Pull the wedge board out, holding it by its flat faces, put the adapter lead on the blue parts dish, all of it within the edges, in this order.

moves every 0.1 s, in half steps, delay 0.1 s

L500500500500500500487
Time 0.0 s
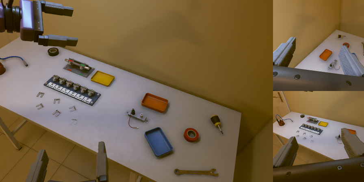C547 R476589294490528595599492513094e494578158 L461578382589529534523536410094e342607369

L505516504499502504500
L516540509497506510489
L528572517494510517500
L537596522493514523488
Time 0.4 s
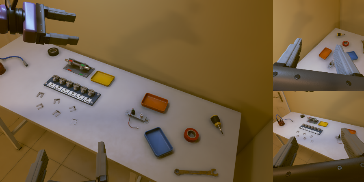C547 R476589294490528595599492513094e494578159 L463582383589532532520536409069e342607369

L544614527491516527500
L546624527491518529487
L546628525490518530500
L546628525488518530488
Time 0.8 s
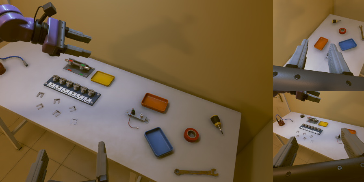C547 R476589294490528595599492513094e494578159 L470601388585547522506533406044e344605370

L547628524490518530500
L548628522490518530488
L546628521490518530500
L546628519490518532492
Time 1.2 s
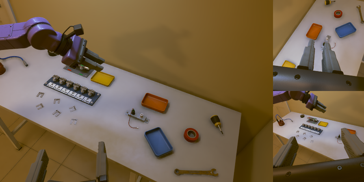C547 R476589294490528595599492513094e494578158 L479624392577563509490527404020e352599373

L546628519490518530500
L548628515490518530500
L548628513490516530500
L549626511490516530500
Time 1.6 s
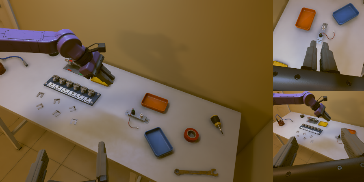C547 R476589294490528595599492513094e494578158 L487646395564577497475517405012e368594377

L551626510490518530500
L553624506490518530500
L551612499491516527500
L548596494493512521500
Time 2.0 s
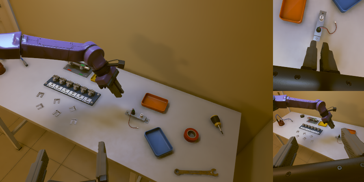C547 R476589294490528595599492513094e494578159 L495668397548587486463505407012e390596377

L539570489496508511500
L531548489
L519528493
hold
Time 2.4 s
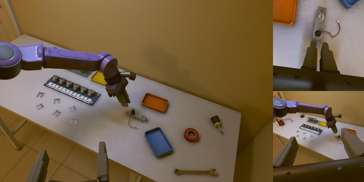C547 R476589294490528595599492513094e494578159 L502680395540590481458500409012e407604372

hold
hold
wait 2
L508508496499500502500
L514516494
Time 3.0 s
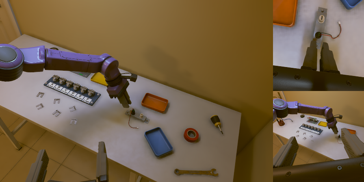C547 R476589294490528595599492513094e494578159 L503681395541589482458500409012e408605372

L520524492
L521526492
L519524493
L514518494
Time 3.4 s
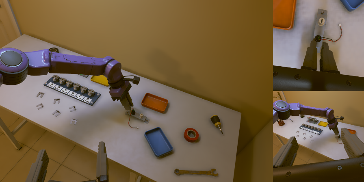C547 R476589294490528595599492513094e494578159 L505685394540590481458499409012e412608370

L510514495
L508508496
hold
L503502499
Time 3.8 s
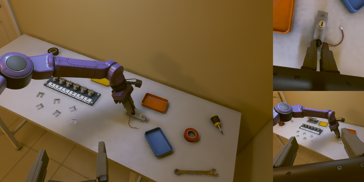C547 R476589294490528595599492513094e494578159 L508687393540590481458500409012e415610368

hold
L500500500500500500487
hold
hold
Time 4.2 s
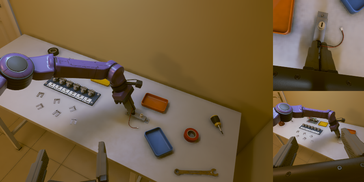C547 R476589294490528595599492513094e494578159 L508688393540590481458500409002e415610368

L500500500
hold
hold
hold
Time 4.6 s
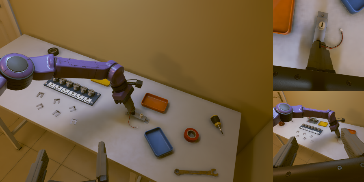C547 R476589294490528595599492513094e494578159 L508688393540590481458500409002e415610368

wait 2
L500496500
L500492500
L500486500
L500480500
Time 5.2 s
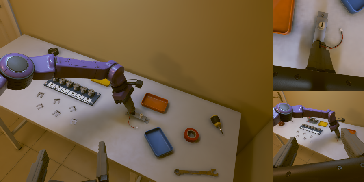C547 R476589294490528595599492513094e494578159 L508688393539590481458500409002e415610368

L500474500
L498470499
L498476499
L500482500
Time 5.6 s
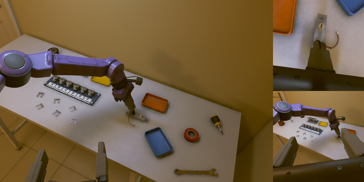C547 R476589294490528595599492513094e494578159 L508683393540590482458500409002e415608368

L499488502
L500492500
hold
hold
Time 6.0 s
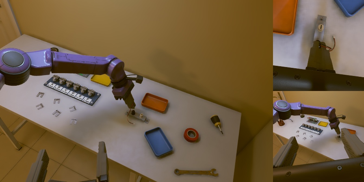C547 R476589294490528595599492513094e494578159 L508681393540590481458500409002e414607369

hold
hold
L500482500500498500500
L501462496500496500500
L510436489500490500500
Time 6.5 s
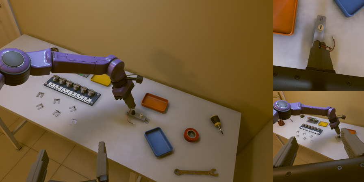C547 R476589294490528595599492513094e494578159 L508680393540590482459500409002e413605369

L521426475500484500500
L541432450500476500500
L559446427500472500500
L572466406500470500500
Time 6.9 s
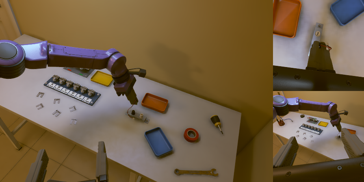C547 R476589294490528595599492513094e494578159 L512668388542590486469500405002e413597369

L578482401500470500500
L575494404501470498500
L567502414501472498500
L557504428501478498500
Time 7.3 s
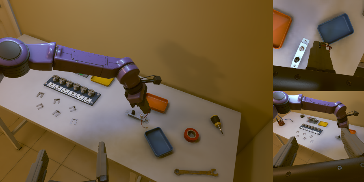C547 R476589294490528595599492513094e494578159 L524665373543590493484500401002e420594364

L546504441501482498500
L535504457500486500500
L522502469500490500500
L512500483
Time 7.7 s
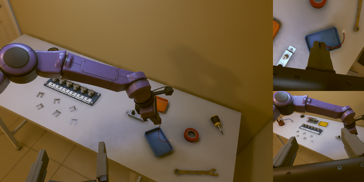C547 R476589294490528595599492513094e494578159 L533666362544590498496500400002e428593357

L504500493
hold
hold
hold
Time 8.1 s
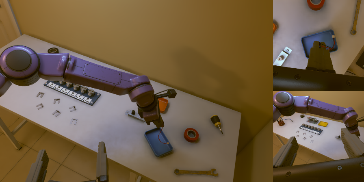C547 R476589294490528595599492513094e494578159 L535666360544590499498500400002e430594355

hold
hold
hold
hold
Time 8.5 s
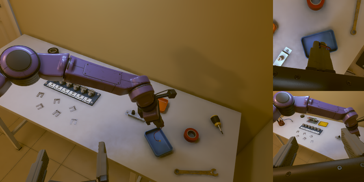C547 R476589294490528595599492513094e494578159 L535666360544590499498500400002e430594355

hold
hold
hold
hold
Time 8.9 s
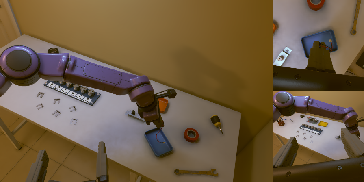C547 R476589294490528595599492513094e494578159 L535666360544590499498500400002e430594355

hold
hold
hold
L499514502
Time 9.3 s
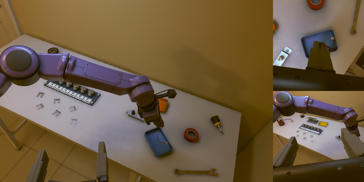C547 R476589294490528595599492513094e494578159 L535666360544590499498500400002e430594355

L501530503
L501550504
L502560507
L499566508
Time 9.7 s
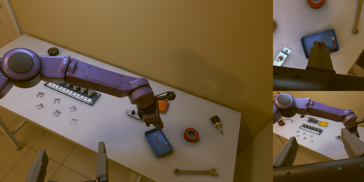C547 R476589294490528595599492513094e494578159 L535670360544590499498500400002e430596355

L498566508
L497564510
L495560509
L495552509
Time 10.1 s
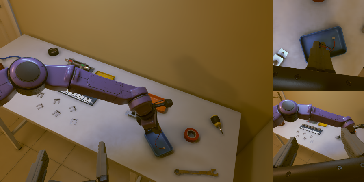C547 R476589294490528595599492513094e494578159 L535682362544590499498500400002e432603354

L496544505
L499532504
L500524500
L500514500
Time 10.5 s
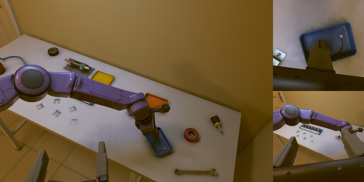C547 R476589294490528595599492513094e494578159 L534690363544590499498500400002e433609354

L500510500
hold
L500502500
hold
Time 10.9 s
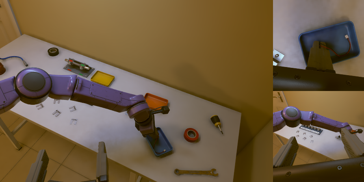C547 R476589294490528595599492513094e494578159 L534692363544590499498500400002e433610353

hold
hold
hold
hold
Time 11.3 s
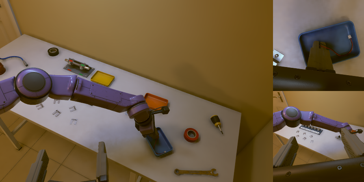C547 R476589294490528595599492513094e494578159 L534692363544590499498500400002e433610353

hold
hold
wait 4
L500500500500500500510
L500500500500500500508
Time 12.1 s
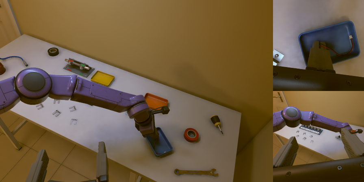C547 R476589294490528595599492513094e494578159 L534692363544590499498500400007e433610353

hold
L496494501
L491486501
L483470501
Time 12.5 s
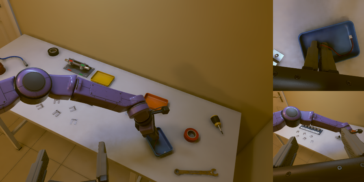C547 R476589294490528595599492513094e494578159 L533692363544590499498500400010e432609354

L475458500
L463440499e464434535
L453426497500500500540e457422537
L447418496e447416535
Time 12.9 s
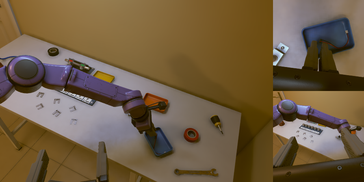C547 R476589294490528595599492513094e494578159 L529684363545589500498500400012e429603358

L443420494499500502540
L452434493499500502530
L464452495
L478472495
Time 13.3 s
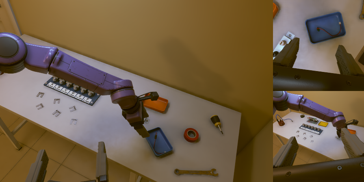C547 R476589294490528595599492513094e494578159 L520671362545589500499500400080e419590363

L490486499
hold
hold
hold
